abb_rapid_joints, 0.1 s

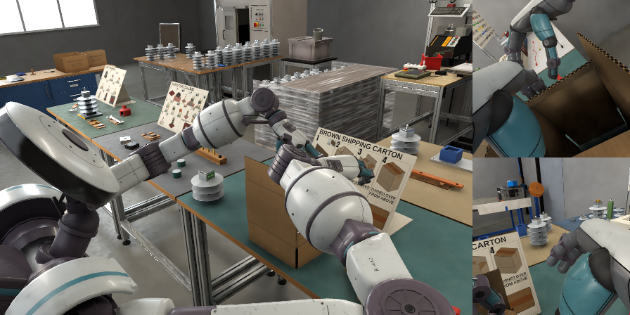R joints 133 49 -85 118 36 -86 123, 841 -151 287, 60 30 -74, 67 -70 26, 86, tips 13 0 152, 34 106 154, 9 107 155. L joints 120 29 -59 77 108 -79 -41, 834 12 260, 5 -17 -98, -2 99 -17, 119, tips 22 26 145, 30 -141 147, 6 -142 148. Torso joints 289. Base. Camera 26 -706 796, 57 72 -41, 77 -64 -5
T_ROB_R: MoveAbsJ [133.4,48.7,-84.6,117.5,36.4,-85.5,123.1], vmax, fine, tool0;
T_ROB_R: g_MoveTo 85.8;
T_ROB_R: Set_thumb [12.9,0.2,151.6];
T_ROB_R: Set_index [33.9,106.3,154.5];
T_ROB_R: Set_middle [9.3,106.6,154.7];
T_ROB_L: MoveAbsJ [120.2,28.9,-59.0,76.9,107.9,-79.5,-41.4], vmax, fine, tool0;
T_ROB_L: g_MoveTo 119.0;
T_ROB_L: Set_thumb [22.4,26.3,145.1];
T_ROB_L: Set_index [30.3,-140.7,147.0];
T_ROB_L: Set_middle [5.9,-141.6,147.8];
Set_torso [289.2];
Set_base [0.0,0.0,0.0];

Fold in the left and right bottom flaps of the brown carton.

T_ROB_R: MoveAbsJ [135.9,52.8,-84.1,121.8,43.2,-84.1,118.3], vmax, fine, tool0;
T_ROB_R: g_MoveTo 77.5;
T_ROB_R: Set_thumb [20.9,9.2,153.6];
T_ROB_R: Set_index [33.8,106.4,154.5];
T_ROB_R: Set_middle [9.3,106.7,154.7];
T_ROB_L: MoveAbsJ [121.2,28.4,-61.0,76.4,106.8,-80.6,-41.1], vmax, fine, tool0;
T_ROB_L: Set_thumb [20.4,25.3,145.1];
T_ROB_L: Set_index [30.2,-140.8,147.4];
T_ROB_L: Set_middle [5.9,-141.1,148.0];
Set_base [0.0,0.1,0.0];
